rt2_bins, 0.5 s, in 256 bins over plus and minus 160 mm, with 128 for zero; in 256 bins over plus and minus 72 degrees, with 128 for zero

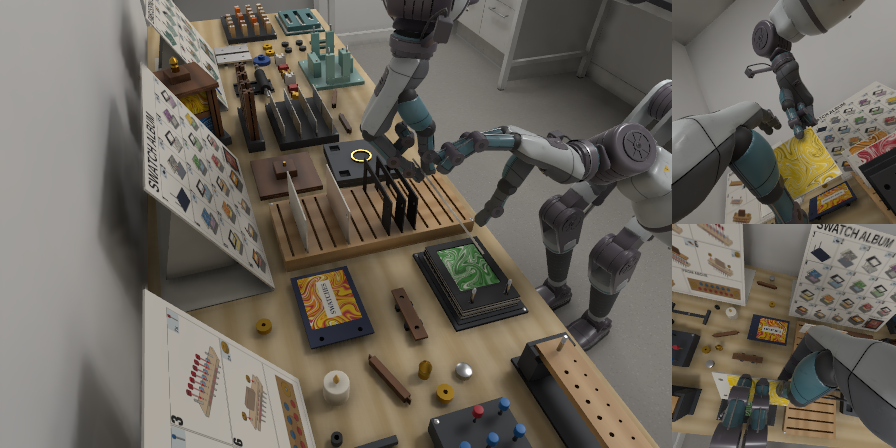R 863 115 222, -39 39 -83, 77 -36 -53, 0, tips 21 49 153, 25 66 155, 9 56 78. L 819 170 199, 81 -13 -56, -56 10 -83, 119, tips 21 23 146, 30 -138 148, 6 -139 149. Base. Camera 1245 590 650, -33 -66 -67, -89 45 -1

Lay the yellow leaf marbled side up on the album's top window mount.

0 128 128 128 128 128 128 254 128 128 128 128 128 128 128 128 128 141 125 119 128 128 130 0 128 124 130 128 131 130 128 132 130 128 128 128
